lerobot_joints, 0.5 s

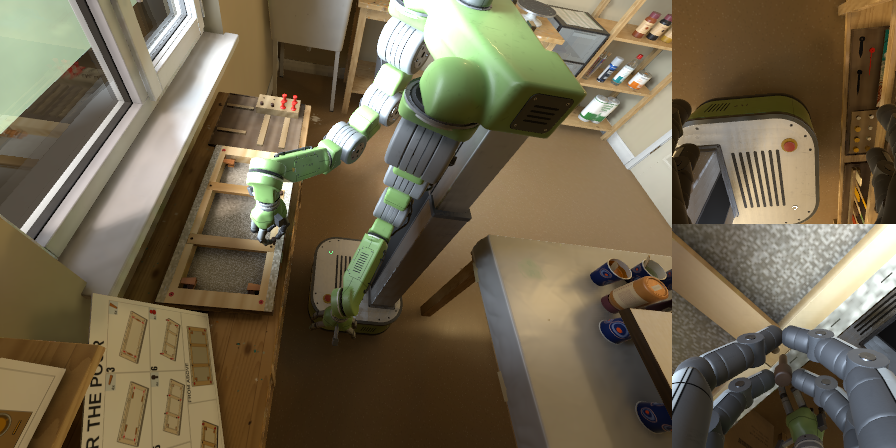R joints -51 9 47 54 124 142 -50, 384 180 862, 0 0 -100, -70 -72 0, 0, tips 19 -7 146, 18 6 145, -18 13 147, -18 -14 146. L joints 66 -30 8 92 156 84 -97, 148 349 572, 0 0 -100, 99 -11 0, 126, tips 18 74 147, 18 -74 147, -18 -74 147, -18 74 147. Torso joints 688. Base. Camera 276 654 1636, -9 -57 -82, -99 -5 14
{"right_j1.pos": -51.0, "right_j2.pos": 8.7, "right_j3.pos": 47.0, "right_j4.pos": 54.5, "right_j5.pos": 124.5, "right_j6.pos": 142.4, "right_j7.pos": -50.4, "right_grip.pos": 0, "right_thumb_x.pos": 18.8, "right_thumb_y.pos": -7.4, "right_thumb_z.pos": 145.9, "right_index_x.pos": 18.4, "right_index_y.pos": 5.9, "right_index_z.pos": 145.5, "right_middle_x.pos": -18.4, "right_middle_y.pos": 12.5, "right_middle_z.pos": 146.7, "right_ring_x.pos": -18.4, "right_ring_y.pos": -14.4, "right_ring_z.pos": 146.3, "left_j1.pos": 65.9, "left_j2.pos": -29.8, "left_j3.pos": 8.3, "left_j4.pos": 92.1, "left_j5.pos": 155.8, "left_j6.pos": 83.8, "left_j7.pos": -96.5, "left_grip.pos": 100, "left_thumb_x.pos": 18.4, "left_thumb_y.pos": 74.0, "left_thumb_z.pos": 146.6, "left_index_x.pos": 18.4, "left_index_y.pos": -74.1, "left_index_z.pos": 146.5, "left_middle_x.pos": -18.4, "left_middle_y.pos": -74.1, "left_middle_z.pos": 146.5, "left_ring_x.pos": -18.4, "left_ring_y.pos": 74.1, "left_ring_z.pos": 146.5, "t1.pos": 687.7, "forward.pos": 0.0, "left.pos": 0.0, "turn_left.pos": 0.0}

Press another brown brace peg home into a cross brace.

{"right_j1.pos": -50.8, "right_j2.pos": 8.4, "right_j3.pos": 47.3, "right_j4.pos": 54.6, "right_j5.pos": 124.4, "right_j6.pos": 142.6, "right_j7.pos": -50.8, "right_grip.pos": 0, "right_thumb_x.pos": 18.8, "right_thumb_y.pos": -6.3, "right_thumb_z.pos": 144.4, "right_index_x.pos": 18.4, "right_index_y.pos": 2.9, "right_index_z.pos": 144.3, "right_middle_x.pos": -18.4, "right_middle_y.pos": 6.8, "right_middle_z.pos": 144.5, "right_ring_x.pos": -18.4, "right_ring_y.pos": -8.9, "right_ring_z.pos": 144.3, "left_j1.pos": 65.9, "left_j2.pos": -29.8, "left_j3.pos": 8.3, "left_j4.pos": 92.2, "left_j5.pos": 155.8, "left_j6.pos": 83.8, "left_j7.pos": -96.5, "left_grip.pos": 100, "left_thumb_x.pos": 18.4, "left_thumb_y.pos": 74.0, "left_thumb_z.pos": 146.6, "left_index_x.pos": 18.4, "left_index_y.pos": -74.1, "left_index_z.pos": 146.5, "left_middle_x.pos": -18.4, "left_middle_y.pos": -74.1, "left_middle_z.pos": 146.5, "left_ring_x.pos": -18.4, "left_ring_y.pos": 74.1, "left_ring_z.pos": 146.5, "t1.pos": 687.7, "forward.pos": 0.0, "left.pos": 0.1, "turn_left.pos": 0.0}
